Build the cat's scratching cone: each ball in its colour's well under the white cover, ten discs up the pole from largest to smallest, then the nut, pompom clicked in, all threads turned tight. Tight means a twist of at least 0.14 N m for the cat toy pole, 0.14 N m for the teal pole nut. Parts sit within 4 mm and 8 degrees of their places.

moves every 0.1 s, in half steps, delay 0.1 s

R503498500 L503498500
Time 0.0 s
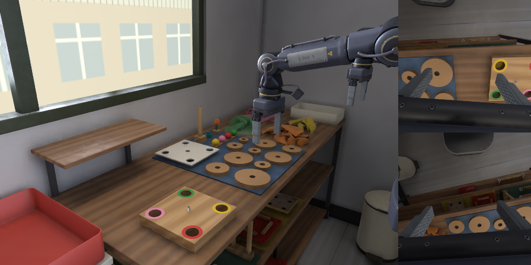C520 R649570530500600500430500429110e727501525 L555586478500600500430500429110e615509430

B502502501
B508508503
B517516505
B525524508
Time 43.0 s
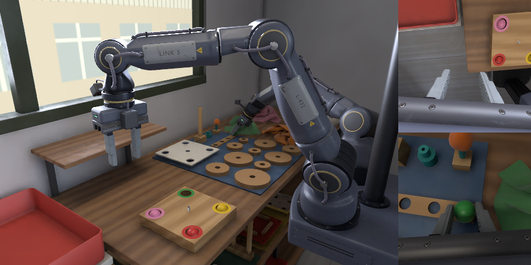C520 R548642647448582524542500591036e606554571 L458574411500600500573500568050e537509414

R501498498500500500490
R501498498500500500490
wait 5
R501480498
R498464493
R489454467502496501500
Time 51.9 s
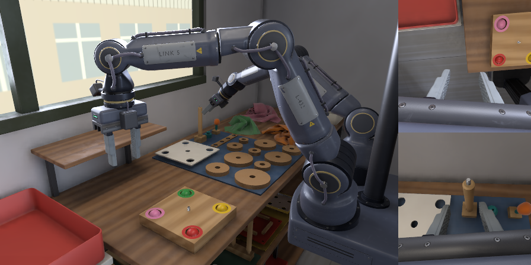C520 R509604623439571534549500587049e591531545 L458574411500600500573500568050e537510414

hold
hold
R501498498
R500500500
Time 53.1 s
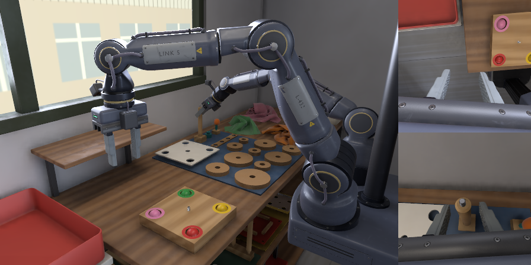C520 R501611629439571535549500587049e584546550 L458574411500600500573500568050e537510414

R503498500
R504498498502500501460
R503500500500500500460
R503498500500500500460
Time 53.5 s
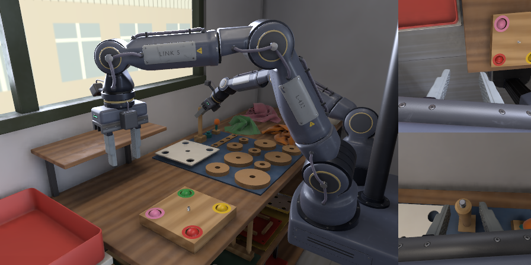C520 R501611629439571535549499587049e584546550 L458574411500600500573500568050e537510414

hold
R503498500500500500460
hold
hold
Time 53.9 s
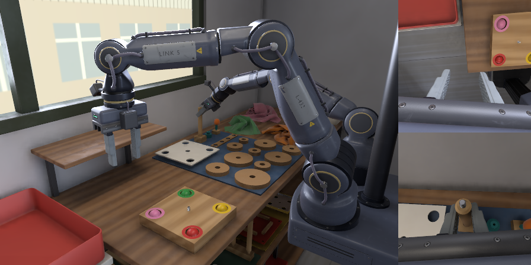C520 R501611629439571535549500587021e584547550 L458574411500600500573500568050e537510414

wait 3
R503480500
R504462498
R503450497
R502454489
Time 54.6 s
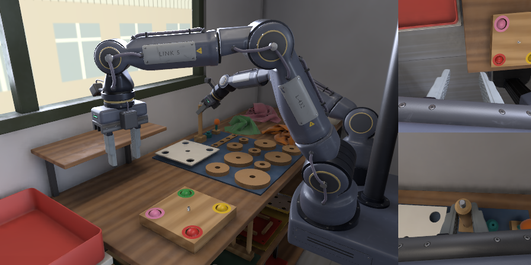C520 R501606629439571535549500587021e584545550 L458574411500600500573500568050e537510414

R499458462500494500500
R498460432499486502500
R495462405499480502500
R494468391500478500500
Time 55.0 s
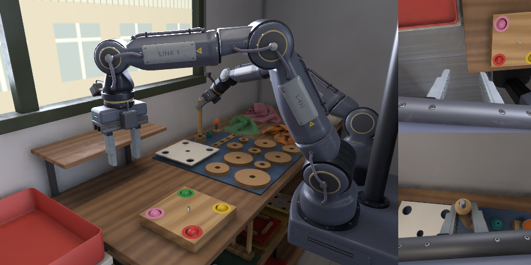C520 R500598620436571531544500590021e586537545 L458574411500600500573500568050e537510414

R494478383500476500500
R495486381500474500500
R495490381498472499500
R495492381498474499500
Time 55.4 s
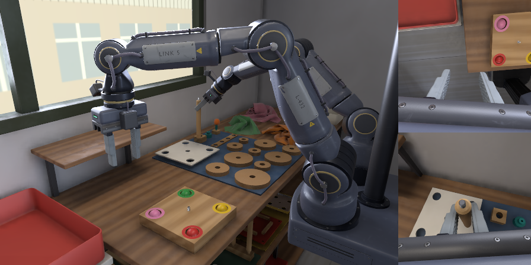C520 R498594596432571520527500596021e592524537 L458574411500600500573500568050e537510414

R496496383500474500500
R496498383500474500500
R496496383500472500500
R496496377498472499500
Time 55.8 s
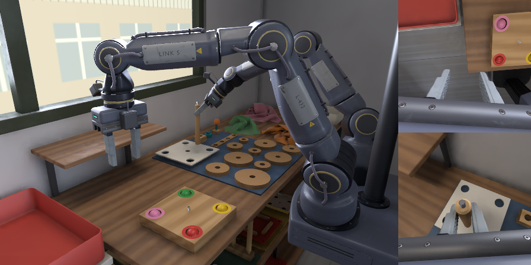C520 R497593572430571507509499600021e598517532 L458574411500600500573500568050e537510414

R496498380498472499500
R495500378499472502500
R495500381499472502500
R498500378500472500500
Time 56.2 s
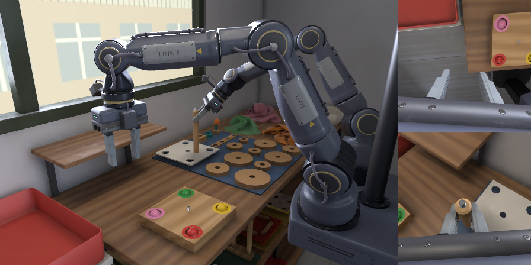C520 R495593547430571493490500599021e600513527 L458574411500600500573500568050e537510414

R498500381500474500500
R498500381500474500500
R496500380498474499500
R498502384500474500500
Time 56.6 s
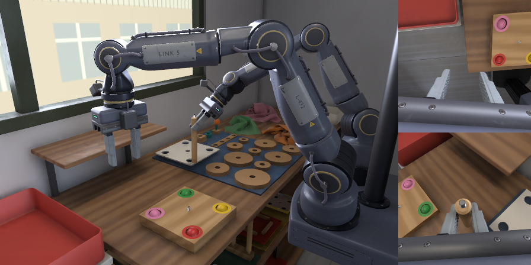C520 R494594523432571480471499596021e600512523 L458574411500600500573500568050e537510414

R498502381499474502500
R498502381499476502500
R498502381500478500500
R498502381500478500500
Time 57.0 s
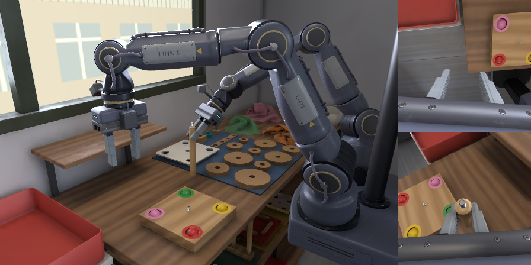C520 R493595498437571468455500589021e598512517 L458574411500600500573500568050e537510414

R499502382500478500500
R498504384499480502500
R498506387499486502500
R498510390
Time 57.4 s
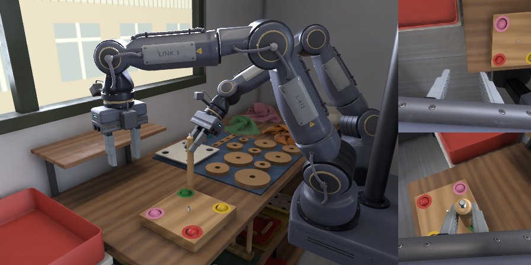C520 R492596474442571460443500582021e593513509 L458574411500600500573500568050e537510414

R501510405500496500500
R502508430
R500502463
hold
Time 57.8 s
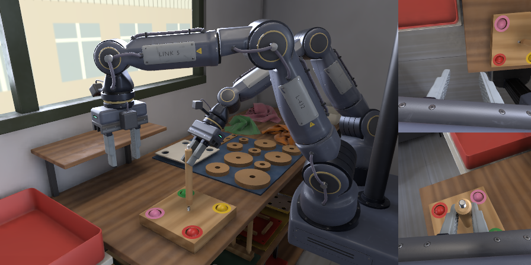C520 R491598456443571458440500580021e590515498 L458574411500600500573500568050e537510414

hold
R504498501
hold
R503500500
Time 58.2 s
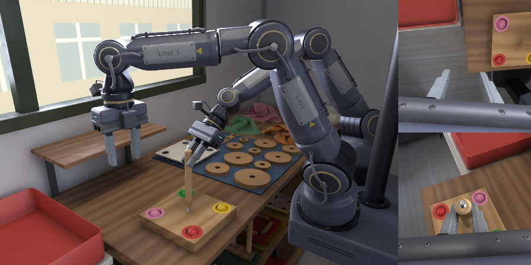C520 R491598456443571458441500580021e589515497 L458574411500600500573500568050e537510414

R501502498
R501508498
R503512500
R504514501
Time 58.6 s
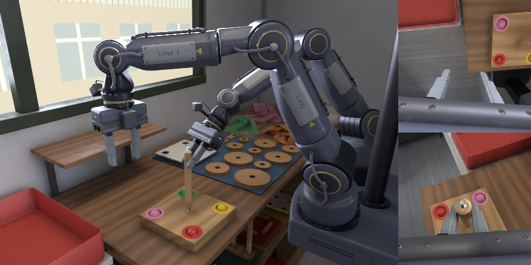C520 R491599456443571458441500580021e589515497 L458574411500600500573500568050e537510414

R504514501
hold
hold
hold
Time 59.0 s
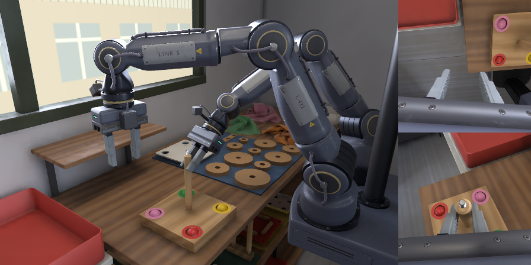C520 R491602456443571458441500580021e587517498 L458574411500600500573500568050e537510414

hold
R506498500500500500526
hold
hold
hold
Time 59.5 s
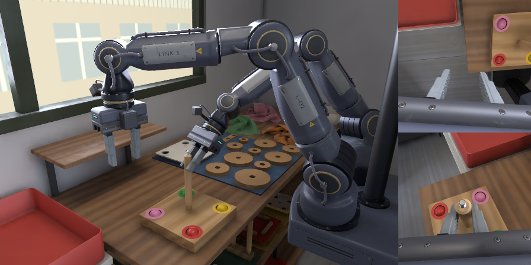C520 R491602456443571458441500581021e587517498 L458574411500600500573500568050e537510414

R503498500
hold
hold
hold
R516480512 L512500511500502500493
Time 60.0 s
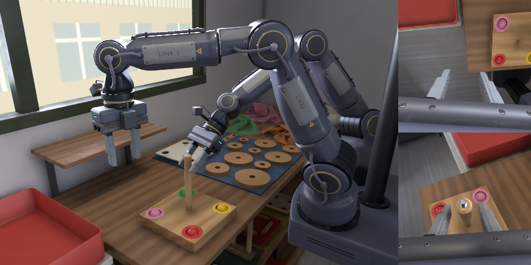C520 R491602456443571458441500580047e587517498 L458574411500600500573500568050e537510414

R533464523 L521502521500504500500
R539460537501498498500 L532502536499506502500
R539478547505496494485 L538502544499508502500
R542500571512492486500 L543504551500510500500
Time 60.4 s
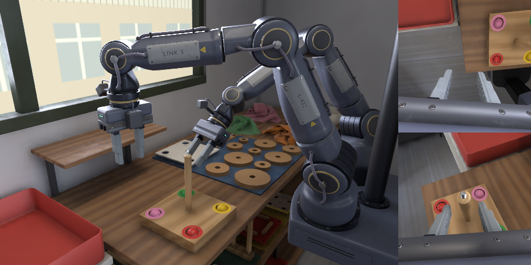C520 R496597460444571458440500580047e593512500 L462575415500600500575500566043e540508414

R546520593514488481500 L545506552500510500500
R546534609517486478500 L548506555500510500500
R543538612518488479500 L548506555500512500500
R536538608519488482500 L546506554500510500500
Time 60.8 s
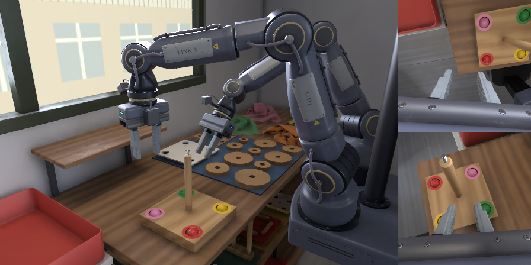C520 R504600477455581461435500576032e597510505 L470576425500600499579500561043e546505412

R530538609516490485500 L546506554500510500500
R523540610512492486500 L548506555503510500500
R519540612511494488500 L548508555501510498500
R515542614509494492500 L546508554500510500500
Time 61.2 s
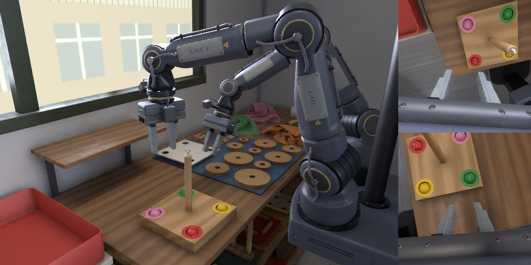C520 R510608499468589468429500571032e595512512 L479578436500600500584500555043e551503410

R510540613508496494500 L545510555500508500500
R507540610505496494500 L545512555500506500500
R506540609504498495500 L540516554500506500500
R507542610505498497500 L532522549500510500500
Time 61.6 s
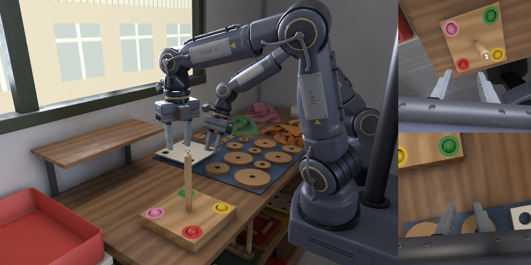C520 R512616523474592472427500568032e590518521 L488581448500600500587500550043e554502410

R509540611507496495500 L523530541500512500500
R510540610508496494500 L513538527500510500500
R512540611508496494500 L508542515500508500500
R514540608509494492500 L503540505
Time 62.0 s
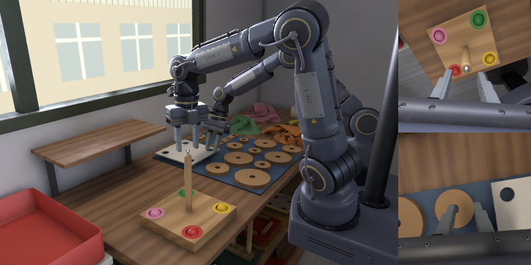C520 R514625546478594475425500566032e586527531 L493587456500600499590500544043e553502413

R516540612511494491500 L504534501
R519538612512494492500 L503528500
R520536608512494492500 L504526498
R518532592511494494500 L501526498
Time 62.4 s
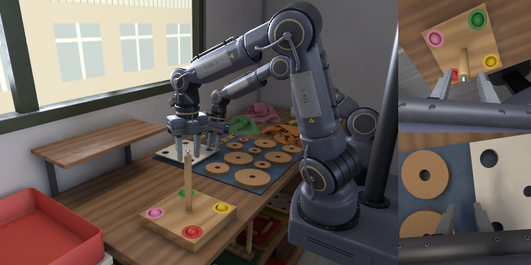C520 R516634568485597481422500563032e582538540 L493594457500600499591500542043e551503416

R512526571508494494500 L501522498
R508512539505496497500 L501512498
L503504500
hold
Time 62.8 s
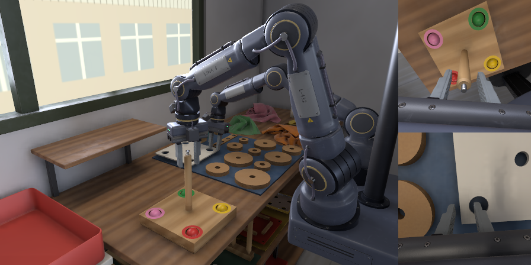C520 R519639583490598486420501560032e580548546 L493599457500600499591500542043e549503417

hold
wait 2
L501498498
R500498497
hold
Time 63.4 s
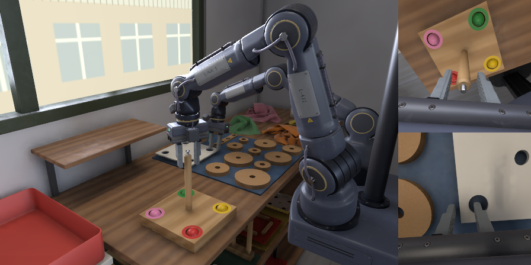C520 R519639583490598486420500560032e580548546 L493599457500600499591500542043e549503417

hold
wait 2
L500498500502500501473
hold
hold
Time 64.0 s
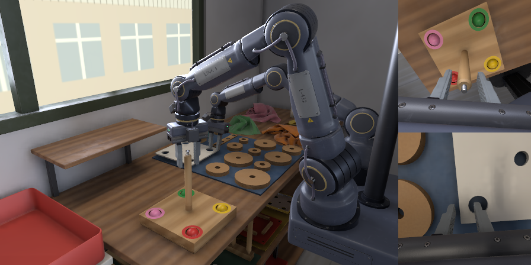C520 R519639583490598486420500560032e580548546 L493599457500600500591500542043e549503417

hold
hold
hold
L503500500500508500500
L503500500500544500500
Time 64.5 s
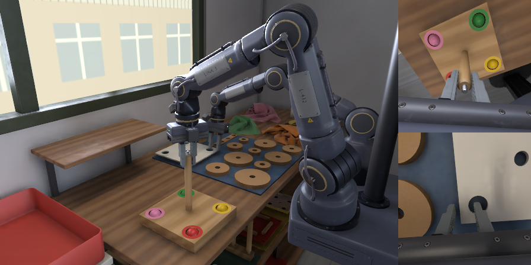C520 R519639583490598486420500560032e580548546 L493599457500600500591500542021e549503417

L503500500500586500500
L503500500500608500500
L503500497498612499500
L504500498498614499500
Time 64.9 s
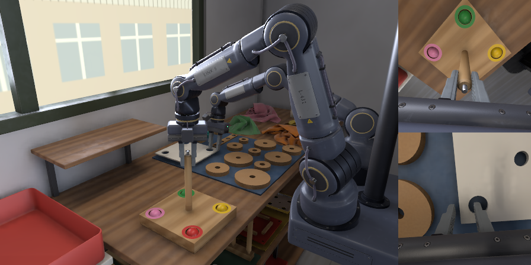C520 R519639583490598486420500560032e580548546 L493599457500600500600500494021e549503415

L503500500500614500500
L503500500500612500500
L503500500500614500500
L504500498500614500500
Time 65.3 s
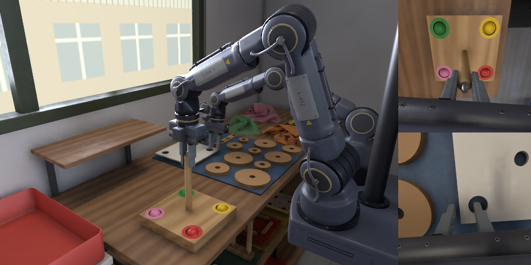C520 R519639583490598486420500560032e580548546 L493599457500600500566500425021e547504413

L504500498498612499500
L504500498498614499500
L504500498498616499500
L504500498498612499500
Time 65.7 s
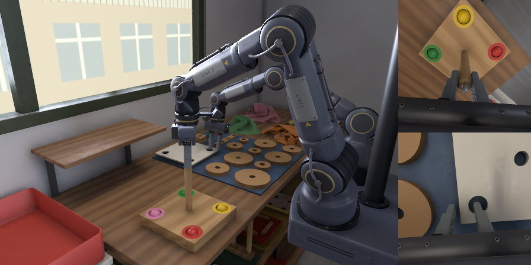C520 R519639583490598486420500560032e580548546 L493599457499600500490500400021e546505411

L504500498498612499500
L504500498498612499500
L504500498498614499500
L503500497500614500500
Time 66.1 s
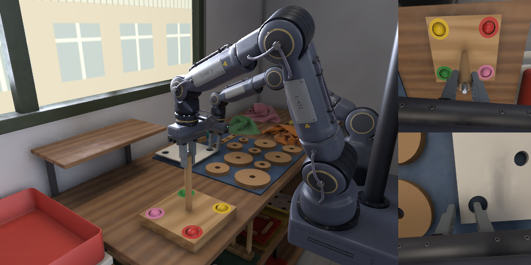C520 R519639583490598486420500560032e580548546 L493599457500600500423500437021e545505410

L503500497500612500500
L503500497500614500500
L503500497500616500500
L503500497500614500500
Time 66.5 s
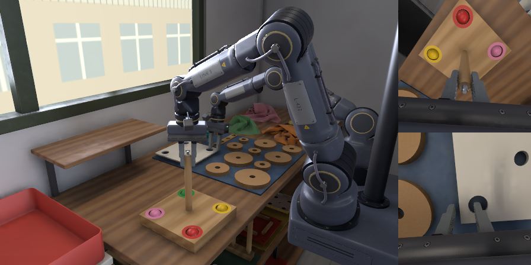C520 R519639583490598486420500560032e580548546 L493599457500600500401500511021e544506408

L503500497500614500500
L501500498500614500500
L501500498500612500500
L501500498500614500500
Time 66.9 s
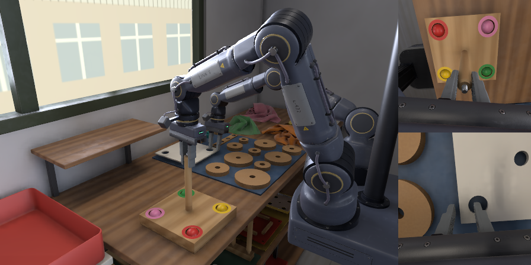C520 R519639583490598486420500560032e580548546 L493599457500600500439500579021e543507406

L501500498500608500500
L501500498500572500500
hold
hold
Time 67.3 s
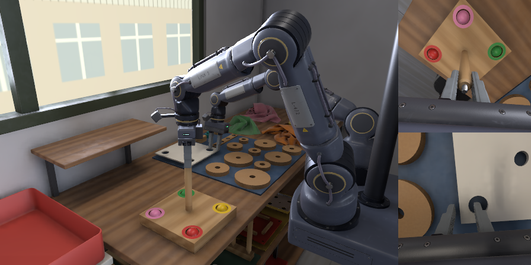C520 R519639583490598486420500560032e580548546 L493599457500600500503500600021e542508405

L503500500500500500500
L503500500500500500513
hold
hold
hold
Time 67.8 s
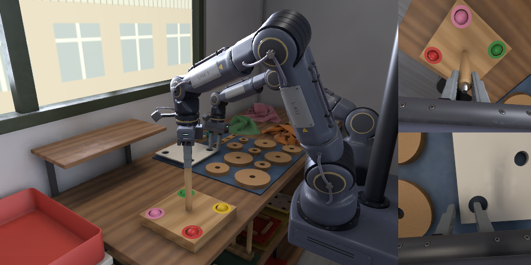C520 R519639583490598486420500560032e580548546 L493599457500600500506500600028e542508405

L501498498
hold
L503498500500492500500
L503498500500456500500
L503498500500416500500
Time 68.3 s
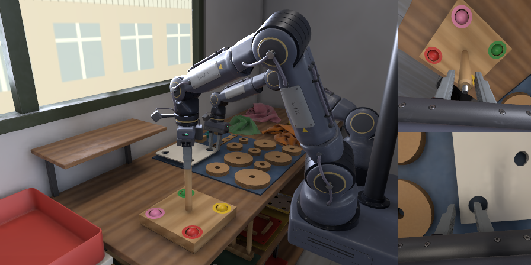C520 R519639583490598486420500560032e580548546 L493599457500600500504500600034e542508405

L501498498499392502500
L501498498499386502500
L503498500500384500500
L503498500500386500500
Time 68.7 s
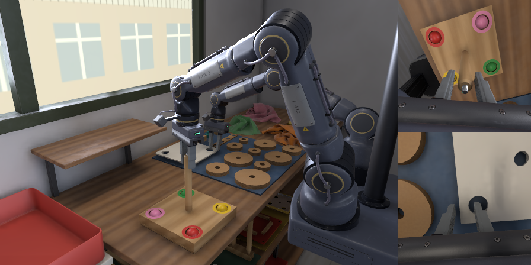C520 R519639583490598486420500560032e580548546 L493599457500600500441500581034e543507407

L503498500500388500500
L501500498500386500500
L501500498500384500500
L503498500500388500500
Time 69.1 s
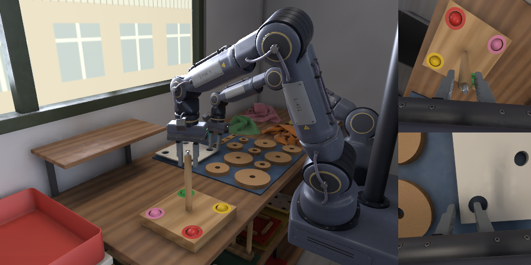C520 R519639583490598486420500560032e580548546 L493599457500600500401500513034e544506408

L502498501500386500500
L501498498499386502500
L501500498500386500500
L503498500500388500500
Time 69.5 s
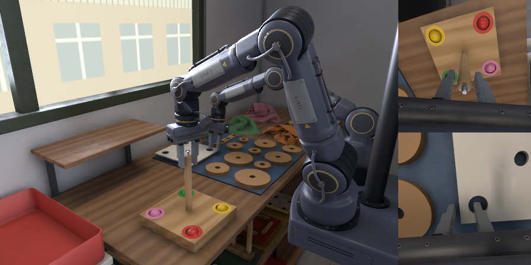C520 R519639583490598486420500560032e580548546 L493599457500600500422500438034e545505410

L503498500500388500500
L503498500500386500500
L503498500500388500500
L503498500500386500500
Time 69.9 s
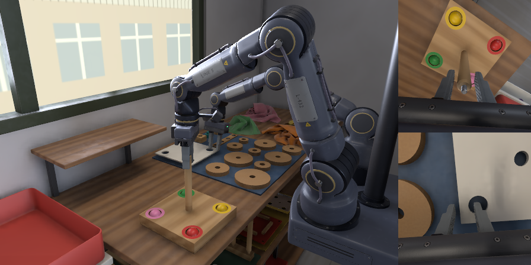C520 R519639583490598486420500560032e580548546 L493599457500600500490500401034e546505412

L501498498500386500500
L501500498500388500500
L501500498500386500500
L503498500499386502500
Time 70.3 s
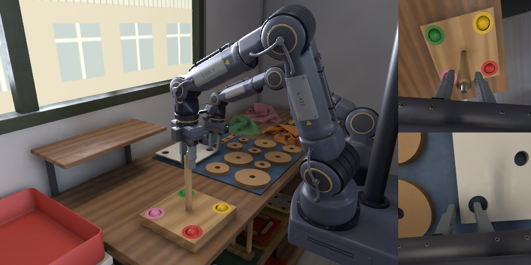C520 R519639583490598486420500560032e580548546 L493599457500600500564500423034e547504414

L503498500499386502500
L503498500500388500500e501498508
L501500498500386500500
L501498498500394500500
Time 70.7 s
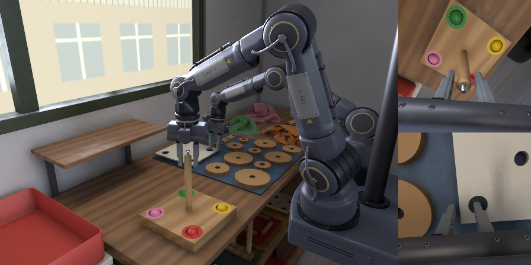C520 R519639583490598486420500560032e580548546 L493599457500600500600500492034e548503416

L503498500499434502500
L503498500500472503500
hold
L501498498500500500482
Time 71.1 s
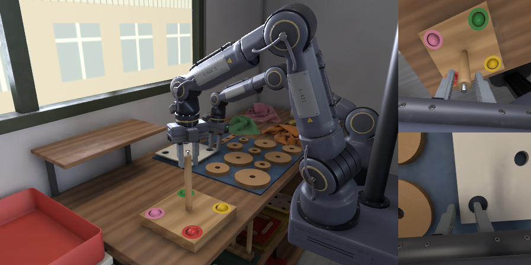C520 R519639583490598486420500560032e580548546 L493599457500600500591500542034e549503417

hold
hold
hold
hold
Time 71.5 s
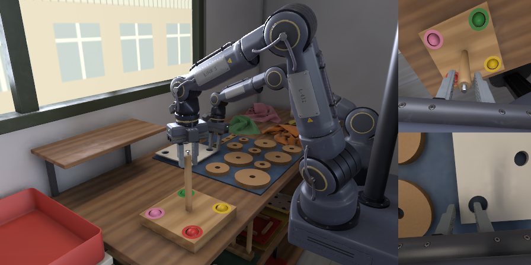C520 R519639583490598486420500560032e580548546 L493599457500600500591500542024e549503417

hold
L503500500500508500500
L503500500500544500494
L503500500500586500500
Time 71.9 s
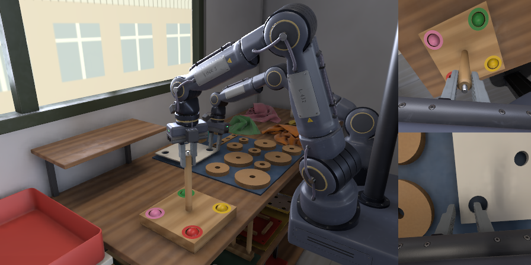C520 R519639583490598486420500560032e580548546 L493599457500600500593500538021e549503417

L503500500501608498500
L503500500501612498500
L503500500501612498500
L503500500500614500500
